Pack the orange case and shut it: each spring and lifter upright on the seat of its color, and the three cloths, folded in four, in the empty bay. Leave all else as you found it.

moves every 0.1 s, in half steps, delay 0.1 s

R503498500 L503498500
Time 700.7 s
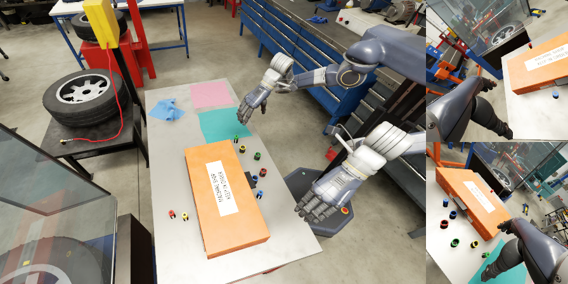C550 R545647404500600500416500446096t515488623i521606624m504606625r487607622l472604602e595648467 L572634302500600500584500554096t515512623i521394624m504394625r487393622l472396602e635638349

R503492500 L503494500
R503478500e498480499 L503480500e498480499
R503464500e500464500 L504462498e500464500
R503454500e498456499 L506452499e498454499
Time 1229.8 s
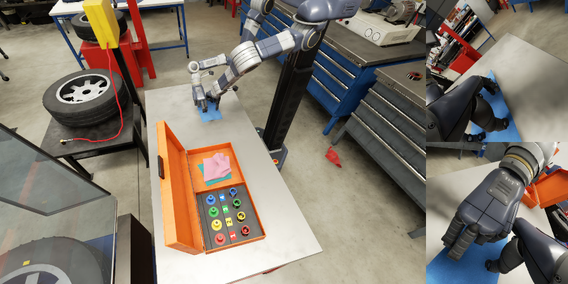C550 R485698483504600500525499403059t515511625i523585626m507584625r490541565l479539559e541649539 L503698488495600500525501403059t515490624i524415626m506416625r490460565l479461559e531587419

Rt501518497i500490499m500489498r500500497 Lt501484498i500509499m500509499r500500497
Rt500507499i500493499m500492500r500500497l501500498 Lt501493499i500507499m500507500r500500497l501499497
Rt500501501i500496500m500496501r500500498l500500499 Lt501499500i500504500m500504500r500500498l500500499
R503504502t499492502i500502500m500503501r500500501l500500501 Lt500507502i500499501m500498501r500500501l500500501
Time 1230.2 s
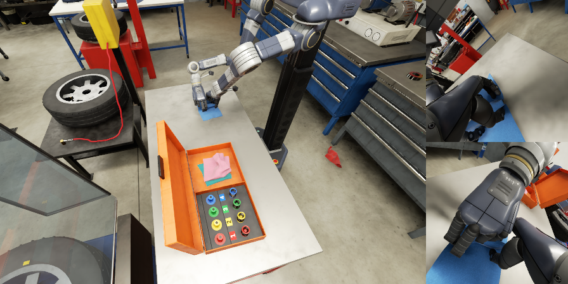C550 R485698483505600499525498403027t516531622i523574625m506572624r490540561l479539556e541649539 L503698488495600500525502403030t515472623i523426625m506427624r490460561l479460555e532588419

Rt499484502i501507500m500509501r500500504l500500503 Lt500514502i500493501m500492501l500501504
Rt499482502i501509501m500510502l500500503 Lt500516501i501492500m500491501r500500502
Rt499482501m500509501r499500503 Lt500516501i501492500r500500502l500500502
Rt499485500i500503500m500507501l500500501 Lt500513500i500496500r500500502l500500501
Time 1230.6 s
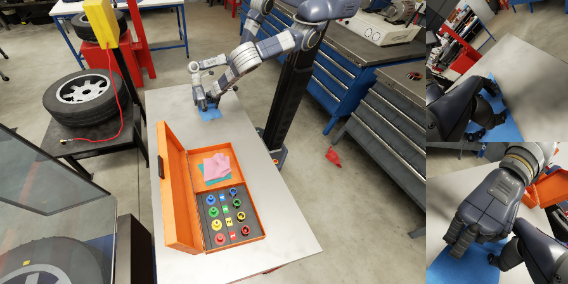C550 R485698483504600499525498403046t515518624i524581625m506579625r490540565l479539558e541649539 L503698488495600500525502403048t515482624i524420625m506420625r490460563l479461559e532588419

Rt499488500r500500501 Lt500510500i500499500r500500502
Rm500504501 Lt501508500r500500502
R503508502t500506500i500498500m500499500 L501506498t501495500i500502500m500501500
Rt501518499i500494500m500494500r500500498l500500499 Lt501483499i500505500m500505499r500500499l501500499
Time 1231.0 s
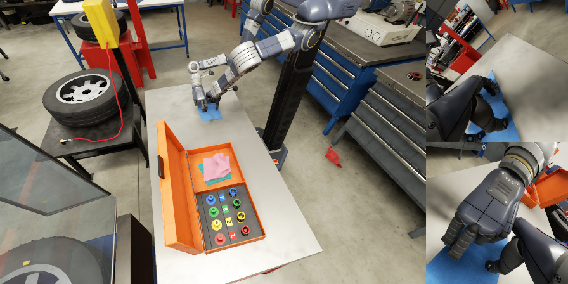C550 R485698483504600500525498403061t515506624i524582625m506583625r490540566l479539559e541649539 L503698488495600500525501403060t514493624i524417625m506418625r490460565l478461559e531587419

Rt502528496i499490499m500490498r500500497l500500497 Lt502473497i499510499m500510498r500500497l501500497
Rt502530495i499488499m500488498l501500497 Lt502471495i499512499m500511498
Ri499490499m500490498r500500497 Lt502480496i499511499m500510499r500500497
R502506501t500506499m500494500r500500497l501501498 L503506500t501493499r500500497l501499497
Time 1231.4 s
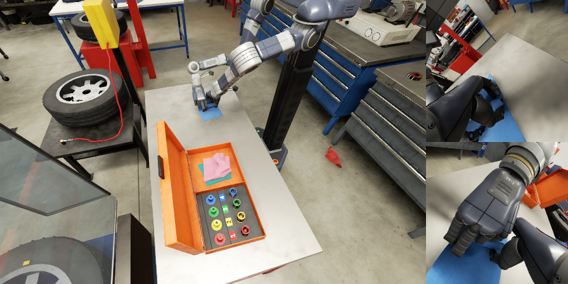C550 R485699483505600500525498403022t516535621i523571624m506572623r490540563l479539557e541649539 L503699488495600500525502403023t516466621i523427624m506428623r490460563l479461557e531588419

R502508504t499497502i500497500l500500498 Lt500502502i500504500
Rt499493503m500499502r500500497l500500498 Lt499506503m500501501r500500497
Rt499494503i501500501l500500498 Lt499506502i501500501r500499497l500500498
Rt499495502r500501498 Li501500501r500499498l500499498
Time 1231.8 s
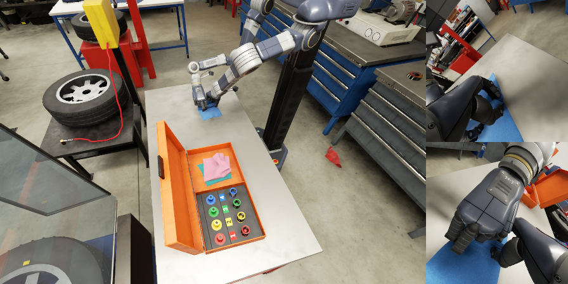C550 R485699483505600499525498403017t516535622i523567624m506568623r490540560l479540554e541649539 L503699488495600501525502403018t516465622i523432624m506432624r490460560l479460554e532588418

Rt500495502i500501501m500501501r500501500 L501506498t500505502i501499501m500499501r500499500l500499499
Rt499490501i500505500m500504501r500500502l500500502 Lt500509502i501496501m500496501r500500502l500500502
Rt499485502i500508501m500507502r500499506l500499503 Lt499513502i500493501m500493501r500501506l501501505
Rt499484502i501509501m500508502 L501506498t499515502i500492501m500492501l500500504
R503510502t500485502i501507501m500508502 L501506498t500515501i500492500l500500503
